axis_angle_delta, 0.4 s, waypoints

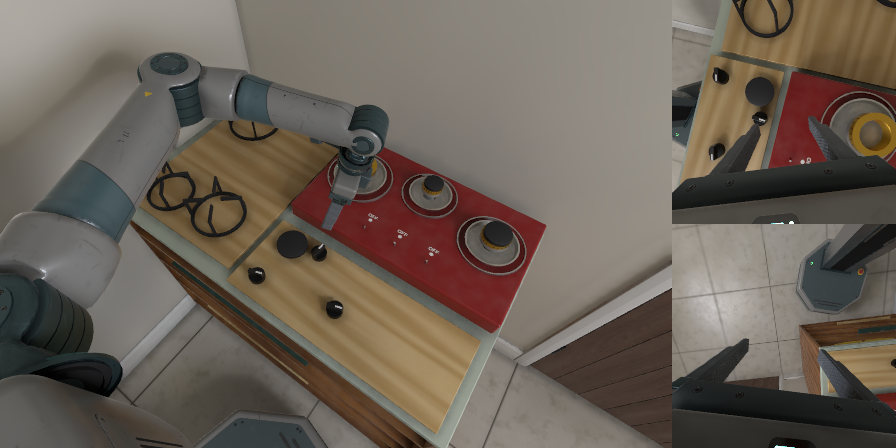R 360 -357 296, -1 0 -100, 0 100 0, 128. L 579 337 133, -14 21 -97, 79 61 1, 90. Base. Camera 256 -64 827, 36 43 -83, 77 -64 0

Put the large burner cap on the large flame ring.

right position: 0.0 0.1 0.1
left position: -9.8 3.9 -4.9; rotation: -0.29 -0.32 0.90 31.3
base: 0.0 0.0 0.0
